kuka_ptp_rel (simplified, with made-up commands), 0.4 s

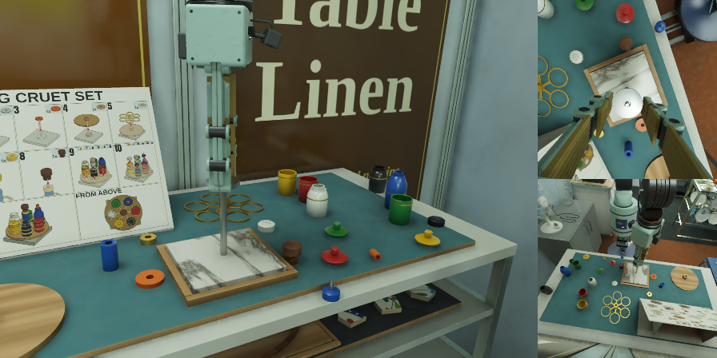R joints -16 35 100 0 46 -44, 771 211 182, 0 0 -100, -87 50 0, 53. Torso joints 161. Camera 174 451 381, 83 -45 -32, -47 -88 3

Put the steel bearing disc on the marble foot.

PTP_REL {A1 0.02, A2 2.90, A3 1.76, A4 -0.01, A5 -4.65, A6 -0.01}
GRIP(49.1)
